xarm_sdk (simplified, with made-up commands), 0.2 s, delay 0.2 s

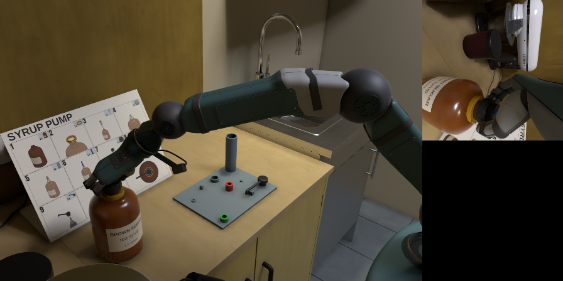R 656 423 1000, 62 -17 -76, 17 98 -8, 44, tips 15 15 124, 24 74 125, 6 73 125. Camera -4 781 1500, 61 -64 -48, -72 -69 0
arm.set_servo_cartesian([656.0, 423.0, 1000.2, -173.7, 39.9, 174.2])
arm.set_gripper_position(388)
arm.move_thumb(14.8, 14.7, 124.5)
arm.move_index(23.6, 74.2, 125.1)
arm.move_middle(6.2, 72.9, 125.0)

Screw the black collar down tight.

arm.set_servo_cartesian([659.4, 422.7, 1001.4, -175.2, 11.4, 142.2])
arm.set_gripper_position(242)
arm.move_thumb(16.0, 25.7, 123.5)
arm.move_index(23.5, 67.9, 125.1)
arm.move_middle(6.2, 67.6, 123.8)
